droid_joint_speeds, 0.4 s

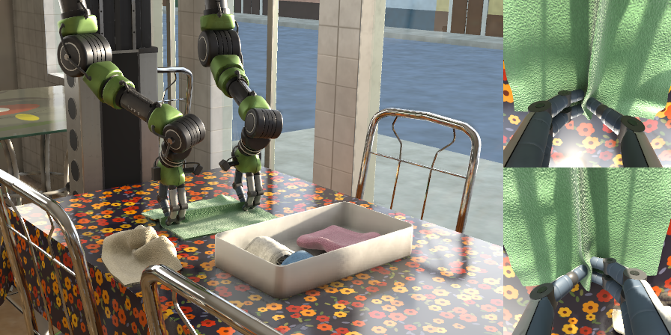R joints -22 7 63 14 -107 21, 372 -73 799, 1 0 -100, 100 2 1, 1, tips 0 -7 145, 12 12 146, -12 10 146. L joints -11 3 67 8 -109 12, 372 148 799, 1 0 -100, -100 -1 -1, 1, tips 0 7 144, 12 -12 147, -12 -10 145. Torso joints 804. Base. Camera 1882 -880 1391, -79 55 -26, 57 82 2

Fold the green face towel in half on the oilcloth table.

[-0.02, -0.09, 0.20, -0.02, -0.03, 0.05, 1.00, 0.000, 0.000, 0.000, 0.000, 0.000, 0.000, 0.000, 0.000, 0.000, -0.01, -0.08, 0.18, -0.01, -0.03, 0.02, 1.00, 0.000, 0.000, 0.000, 0.000, 0.000, 0.000, 0.000, 0.000, 0.000, 0.000, 0.000, 0.000, 0.000]
